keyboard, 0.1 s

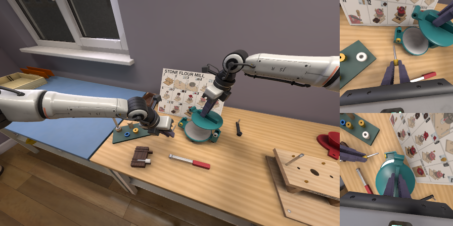R 170 375 409, -15 98 12, 77 5 64, 13. L 1 454 343, 40 87 28, 89 -30 -33, 15. Base. Camera 519, 0 67 74, 100 0 0

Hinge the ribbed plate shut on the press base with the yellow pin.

R> a9 f11 i1 q4 x13 L> d3 f4 w2 i2 e3 l1 x15
